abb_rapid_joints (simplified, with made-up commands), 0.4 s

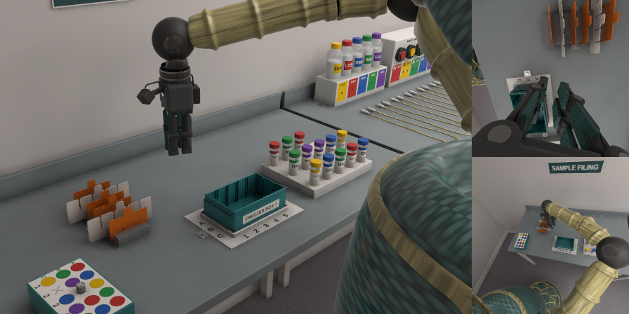R joints 125 15 64 93 -57 -76 -15, 725 85 197, 0 -1 -100, 99 -17 0, 20. Torso joints 558. Base. Camera -213 491 669, 77 -46 -44, -50 -87 3
MoveAbsJ [124.6,15.0,63.7,92.5,-56.5,-75.8,-15.0], v10, fine, tool0;
g_MoveTo 20.0;
Set_torso [557.8];
Set_base [0.0,0.0,0.0];

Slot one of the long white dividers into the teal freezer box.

MoveAbsJ [118.6,5.7,66.8,83.9,-59.0,-75.9,-29.9], v300, fine, tool0;
Set_base [0.1,0.0,0.0];
